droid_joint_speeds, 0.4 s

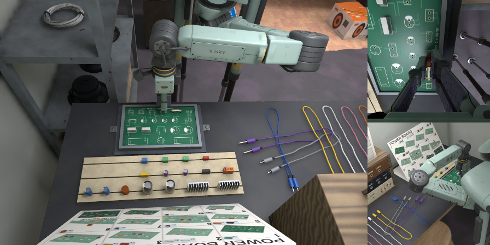R joints -53 108 72 133 64 90 -8, 530 -106 60, 0 0 -100, -97 -24 0, 8. Torso joints 567. Base. Camera 1051 11 694, -59 -5 -81, -18 98 6

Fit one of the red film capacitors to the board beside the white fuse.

[0.02, 0.00, 0.04, 0.00, 0.02, -0.02, -0.02, 1.00, 0.000, 0.000, 0.000, 0.000]
